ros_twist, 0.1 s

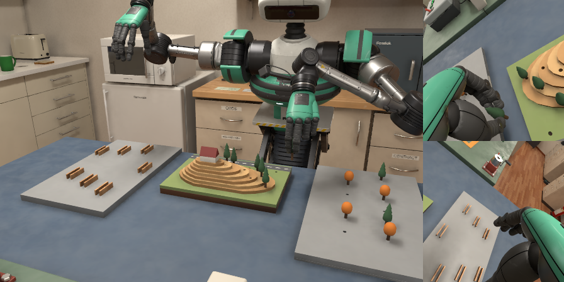R 431 -392 323, 0 -1 -100, 100 0 0, 96, tips 15 -12 123, 21 106 124, 4 106 125, -13 107 122, -28 104 102. L 496 77 116, 0 -1 -100, -99 -13 1, 9, tips 15 -33 124, 23 -58 125, 6 -58 125, -10 -42 56, -22 -42 51. Base. Camera 1365 198 453, -87 -34 -35, -36 93 -2

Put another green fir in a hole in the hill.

right_twist: {linear: {x: 0.000, y: 0.000, z: 0.000}, angular: {x: 0.00, y: 0.00, z: 0.00}}
right_gripper: {position: 0.096}
right_thumb: {thumb_x: 0.000, thumb_y: 0.000, thumb_z: 0.000}
right_index: {index_x: 0.000, index_y: 0.000, index_z: 0.000}
right_middle: {middle_x: 0.000, middle_y: 0.000, middle_z: 0.000}
right_ring: {ring_x: 0.000, ring_y: 0.000, ring_z: 0.000}
right_little: {little_x: 0.000, little_y: 0.000, little_z: 0.000}
left_twist: {linear: {x: 0.023, y: -0.170, z: 0.030}, angular: {x: -0.01, y: 0.01, z: 0.66}}
left_gripper: {position: 0.000}
left_thumb: {thumb_x: 0.000, thumb_y: 0.000, thumb_z: 0.000}
left_index: {index_x: 0.000, index_y: 0.000, index_z: 0.000}
left_middle: {middle_x: 0.000, middle_y: 0.000, middle_z: 0.000}
left_ring: {ring_x: 0.000, ring_y: 0.000, ring_z: 0.000}
left_little: {little_x: 0.000, little_y: 0.000, little_z: 0.000}
cmd_vel: {linear: {x: 0.000, y: 0.000}, angular: {z: 0.00}}
